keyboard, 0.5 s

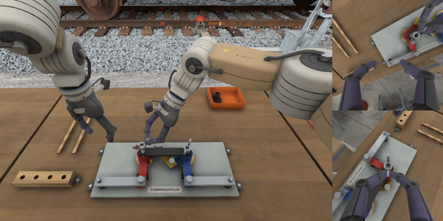R -55 430 295, -50 82 -28, -49 0 87, 0, tips 0 -8 146, 0 9 146. L -189 364 268, 0 100 0, 92 0 -40, 56, tips 0 36 146, 0 -36 147. Base. Head 0 45. Camera 541, 0 71 71, 100 0 0

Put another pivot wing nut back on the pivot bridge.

R> f16 s1 k1 j1 x1 L> x1
